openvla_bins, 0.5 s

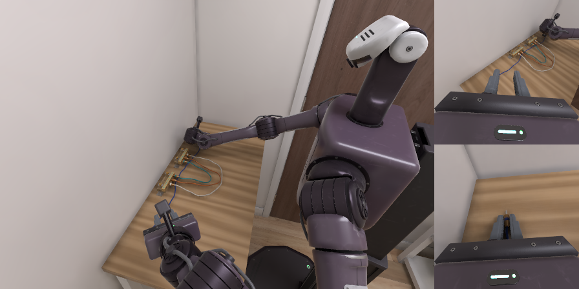R -81 -52 1229, 19 -6 98, 97 18 -18, 12. L -135 188 557, -39 -9 92, 90 -25 36, 28. Base. Camera 730, 3 -79 -61

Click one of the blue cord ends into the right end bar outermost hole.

129 117 120 128 128 127 0 128 128 128 128 128 128 64 128 128 128
